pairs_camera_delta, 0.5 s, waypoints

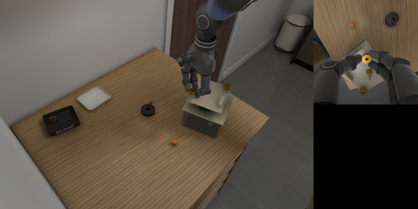R 130 -52 806, -4 67 74, -37 -70 61, 15, tips 0 -20 176, 15 18 178, -15 17 178. Base. Camera 754, 3 -67 -74

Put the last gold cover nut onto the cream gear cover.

position x=+0 y=+2 z=+3 rotation rx=-0.1 ry=+0.4 rz=-0.2 grip=-14 thumb thumb_x=+0 thumb_y=+7 thumb_z=-2 index index_x=+0 index_y=-6 index_z=-2 middle middle_x=+0 middle_y=-5 middle_z=-1 | base forward=+0 left=+0 turn_left=+0.0
